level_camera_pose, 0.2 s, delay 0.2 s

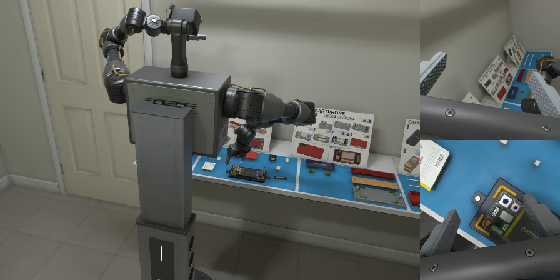R 157 959 1584, -19 93 32, 87 0 50, 85. L -29 298 1600, 98 7 20, 15 42 -89, 110. Base. Camera 1033, 1 47 88, 100 -3 0
R539740646481593532587500550085 L493575650598507520515542411110 B500500500

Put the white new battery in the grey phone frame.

R526739649469591527566500575085
